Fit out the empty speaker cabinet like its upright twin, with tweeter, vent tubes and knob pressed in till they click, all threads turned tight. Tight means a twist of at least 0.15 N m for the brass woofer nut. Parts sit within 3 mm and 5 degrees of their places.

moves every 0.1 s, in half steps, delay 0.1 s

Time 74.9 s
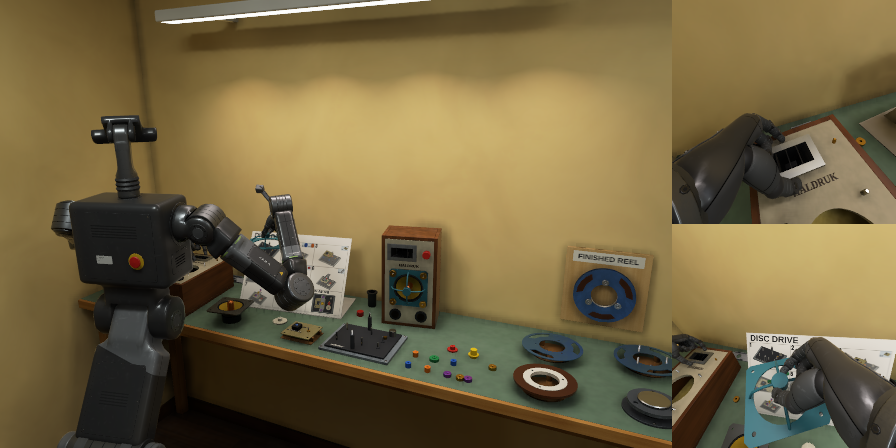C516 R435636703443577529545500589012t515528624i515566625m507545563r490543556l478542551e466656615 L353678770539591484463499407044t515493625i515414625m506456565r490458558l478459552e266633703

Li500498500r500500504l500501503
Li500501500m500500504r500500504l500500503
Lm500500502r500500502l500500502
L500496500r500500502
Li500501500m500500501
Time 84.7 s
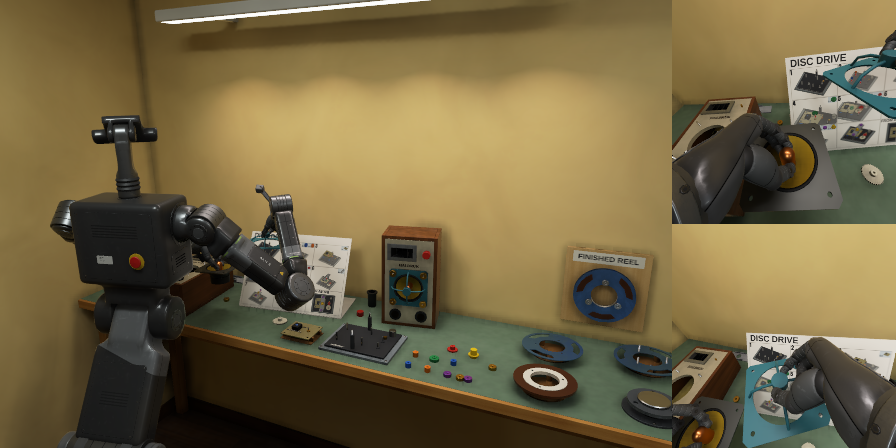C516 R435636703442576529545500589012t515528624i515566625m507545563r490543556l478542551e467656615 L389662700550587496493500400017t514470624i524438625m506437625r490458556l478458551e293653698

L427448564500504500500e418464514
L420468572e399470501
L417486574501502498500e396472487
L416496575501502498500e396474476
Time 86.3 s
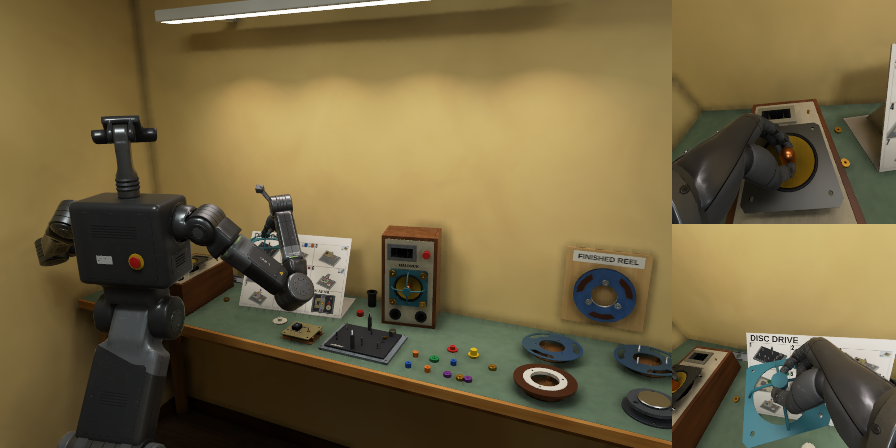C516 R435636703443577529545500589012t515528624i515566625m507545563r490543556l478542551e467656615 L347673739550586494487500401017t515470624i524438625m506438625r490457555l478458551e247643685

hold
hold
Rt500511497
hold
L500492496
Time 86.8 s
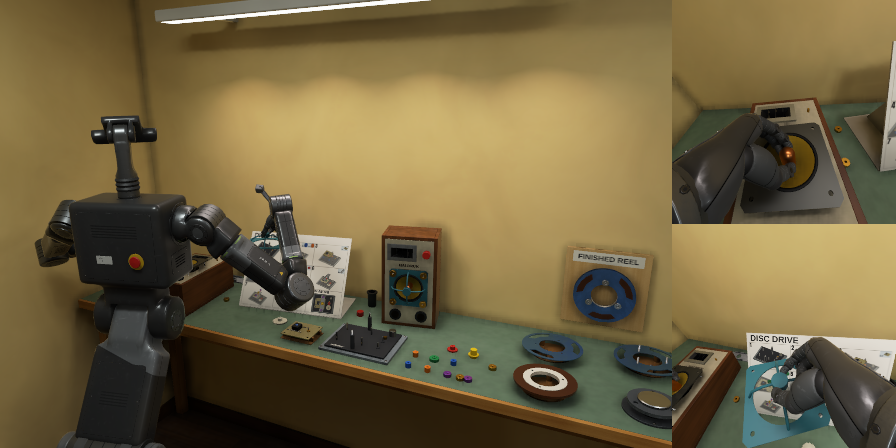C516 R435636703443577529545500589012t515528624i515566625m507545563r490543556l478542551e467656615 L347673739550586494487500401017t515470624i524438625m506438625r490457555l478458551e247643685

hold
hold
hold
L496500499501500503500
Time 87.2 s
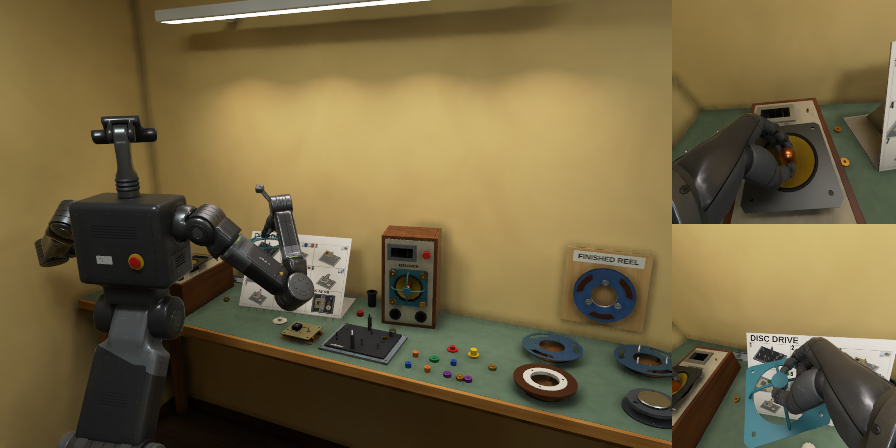C516 R435636703443577529545500589012t515528624i515566625m507545563r490543556l478542551e467656615 L347673738550586494487500401017t515470624i524438625m506438625r490457555l478458551e247643685

L494506498503502503500
L494512498503502503500
L496514499
L498514499
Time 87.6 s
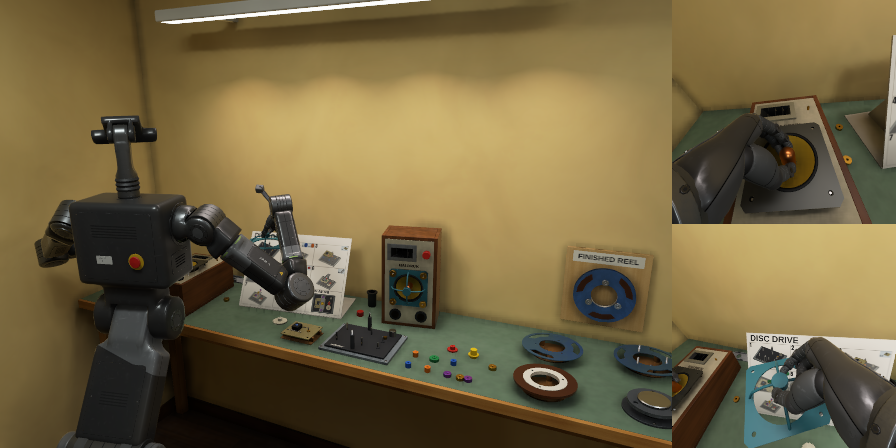C516 R435636703443577529545500589012t515528624i515566625m507545563r490543556l478542551e467656615 L346675738548587495486501401017t515470624i524438625m506438625r490457555l478458551e247643685

L498512499
L498506499
hold
hold
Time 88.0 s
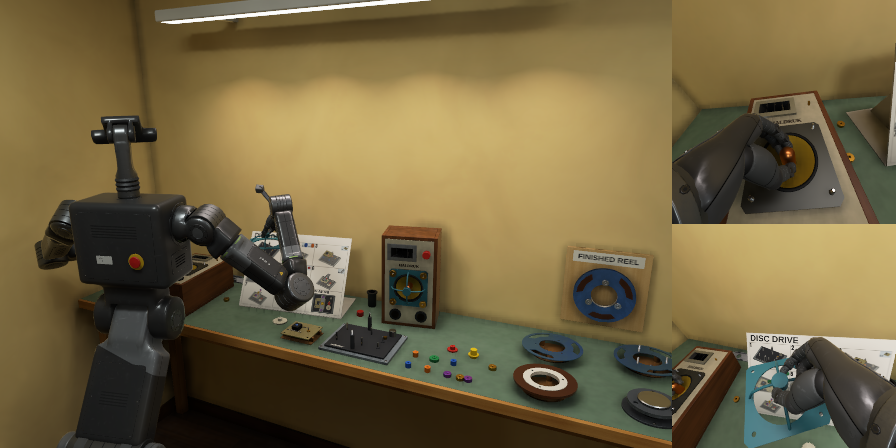C516 R435636703443577529545500589012t515528624i515566625m507545563r490543556l478542551e467656615 L346679738548587495486501401017t515470624i524438625m506438625r490457555l478458551e247645684

L499494497
L501498498t502482495i498509497m500509496
Lt501494499i499503499m500503499
Lt500501500i500499500m500499500
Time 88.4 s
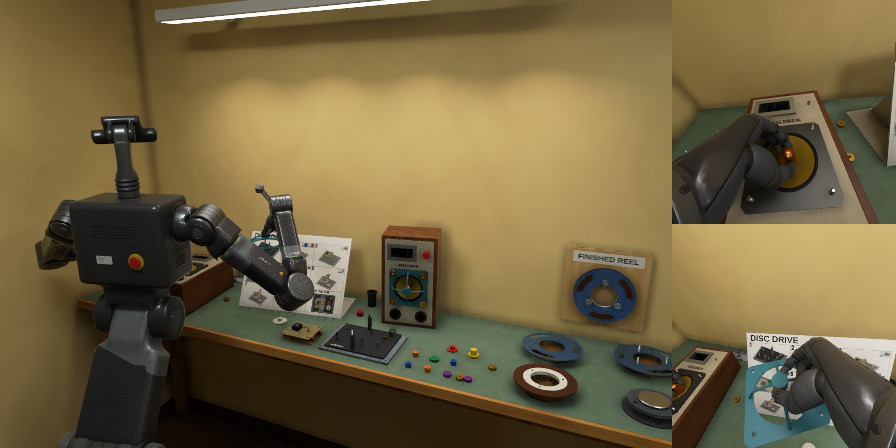C516 R435636703443577529545500589012t515528624i515566625m507545563r490543556l478542551e467656615 L347679738548587495486502401018t515470624i523438625m506438625r490457555l478458551e248645684

Li500499500m500498500
Lt500501500i500498500m500498500
Lt500502500i500498500m500498500
Lt500505500i500494500m500494500r500501501l500501501
Lt500507500i500493500m500493500r500501502
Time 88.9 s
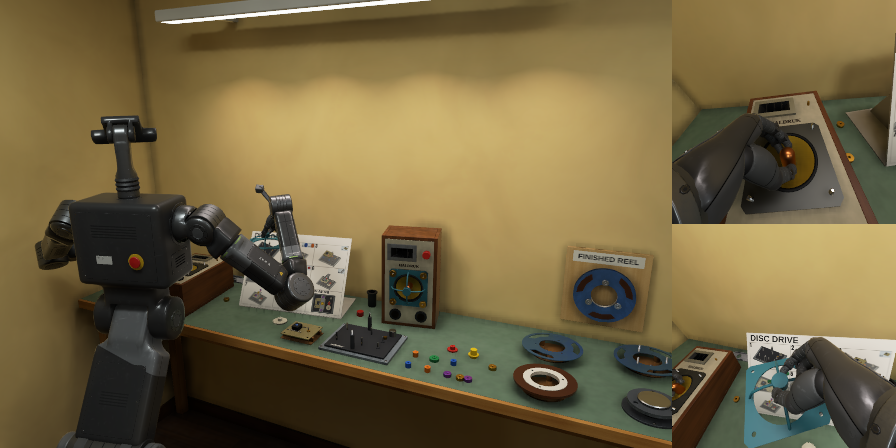C516 R435636703443577529545500589012t515528624i515566625m507545563r490543556l478542551e467656615 L347679738548587495486502401023t515473624i524435625m506435625r490457555l478458551e248645684

Lt500505500r500501505l501502505
Lr500501504l501501503
Lr500501507l501501506
L498498499l500501504
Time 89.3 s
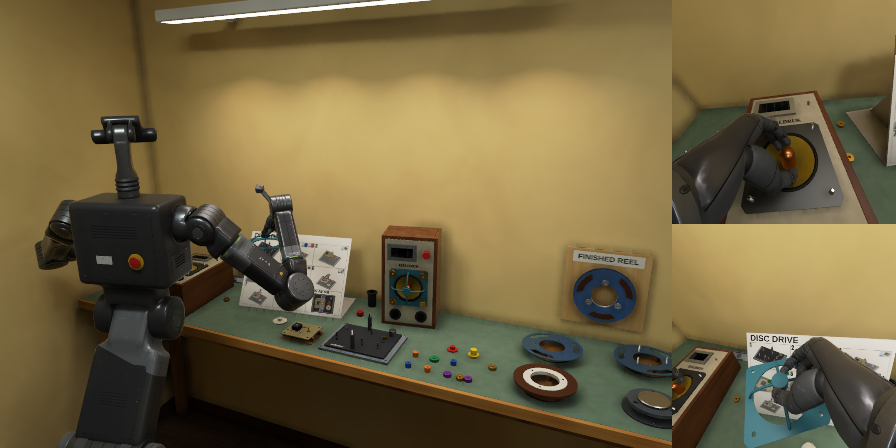C516 R435636703443577529545500589012t515528624i515566625m507545563r490543556l478542551e467656615 L347679738548587495486502401035t515479624i524428625m506428625r490459560l479460554e248645684

Lr500501505l500501504
Lr500500502l500500502
hold
hold
L498494499
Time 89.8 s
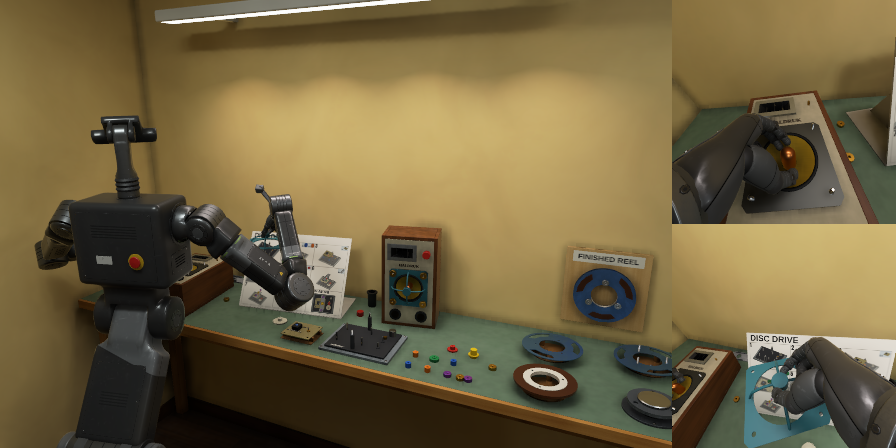C516 R435636703443577529545500589012t515528624i515566625m507545563r490543556l478542551e467656615 L346679738548587495486502401036t515479624i524428625m506428625r490460566l478461559e247645684

L498472499
L496452500
L493446502
L491454501
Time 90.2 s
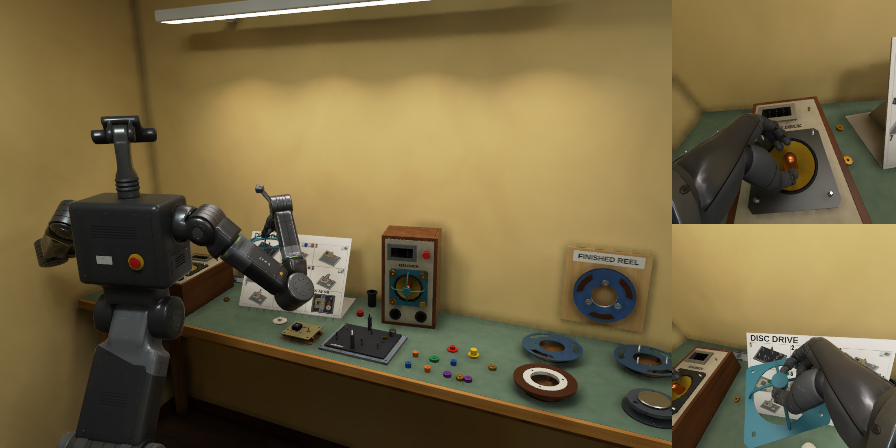C516 R435636703443577529545500589012t515528624i515566625m507545563r490543556l478542551e467656615 L346671738548587495487502401036t515479624i524428625m506428625r490460566l479461559e247642685

L494472500
hold
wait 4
L500500500
hold
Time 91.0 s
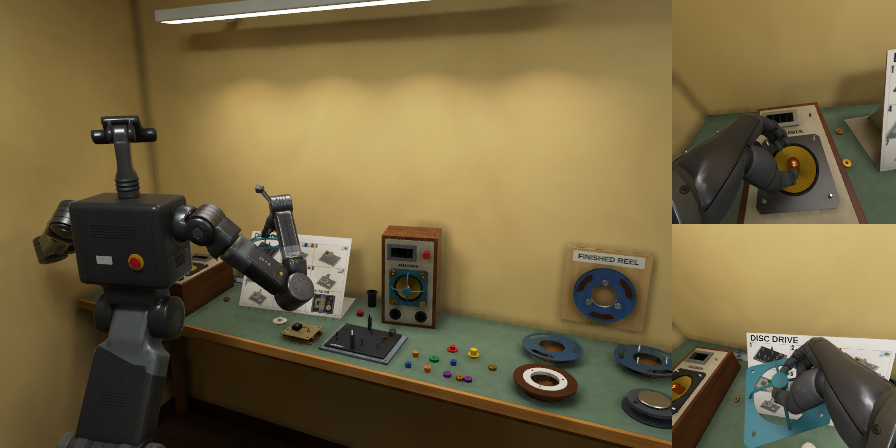C516 R435636703443577529545500589012t515528624i515566625m507545563r490543556l478542551e467656615 L345668739548587495486502401036t515479624i524428625m506428625r490460566l479461559e246640686

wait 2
R473504509500504500500 L482488508499496491500
R446510518500508500500 L465476519498494482500
R421516528500510500500 L449466528496494475500
R408520536500514500500 L441460531495494468500e447460465
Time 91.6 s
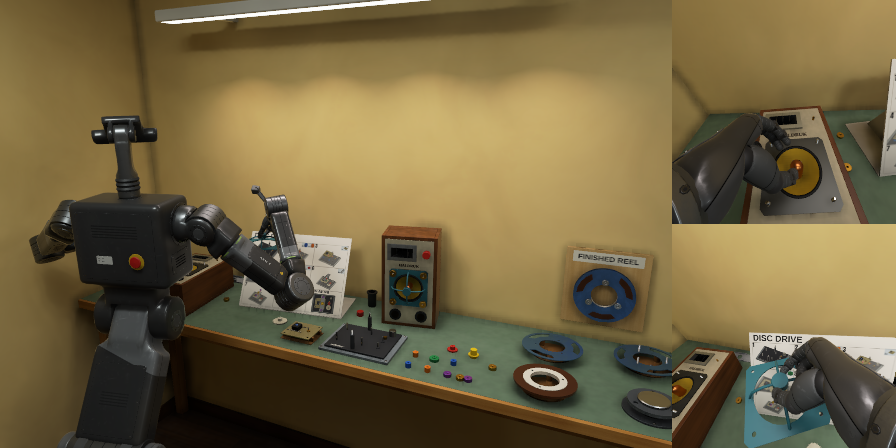C516 R428637706444577531549500587012t515528624i515566625m507545563r490543556l478542551e465658620 L341665741555583495489502401036t515479624i524428625m506428625r490460566l479461559e240637682

R398522539500514500500 L439456533496492466500e448456463
R399522537501514498500 L444460530496492471500
R401522538501514498500 L457468524498494476500
R403522536502516501500 L470476517498496482500
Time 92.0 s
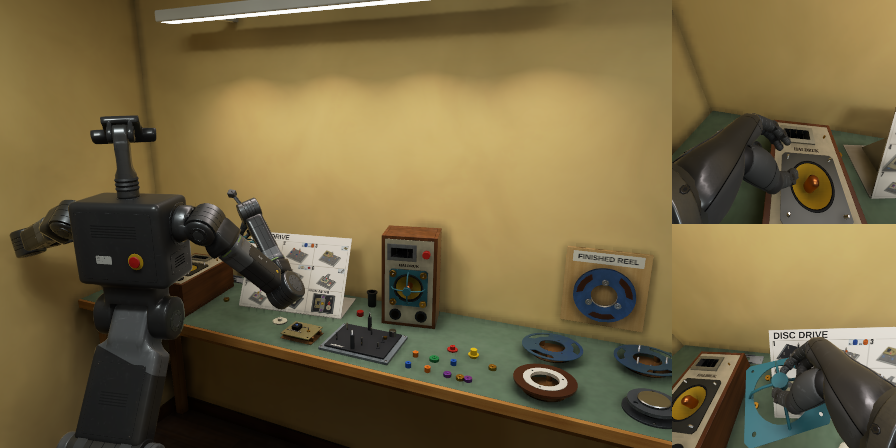C516 R410642713447577536556500583012t515528624i515566625m507545563r490543556l478542551e457662632 L330657747571570496494500400036t515479624i524428625m506428625r490460566l479461559e232631676

R401522536502516501500 L486488508
R401522536500514500500 L497494503499498497500
R402522538500514500500
R401522538500514500500e423500557
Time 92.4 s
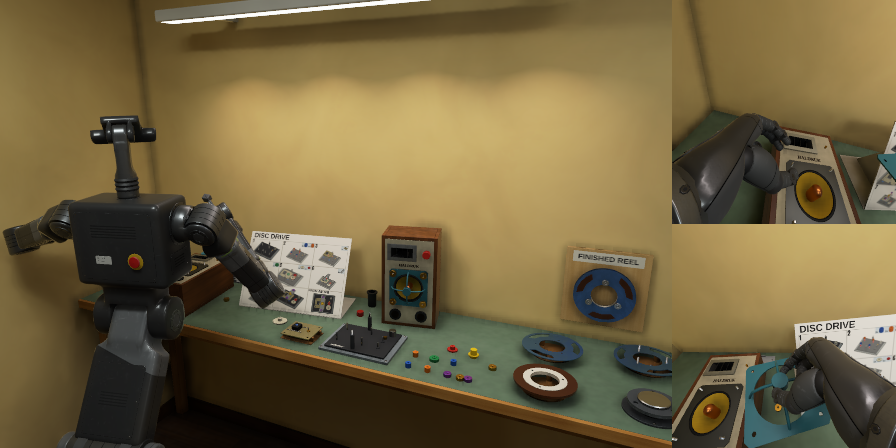C516 R386648722452577542566500575012t515528624i515566625m507545563r490543556l478542551e434668650 L326654750577564497496500400036t515479624i524428625m506428625r490460566l479461559e230628674

R401524536500516500500e434488557
R405522537502516501500e429488548
R403524536502514501500e413492540
R404522535500514500500e412490535
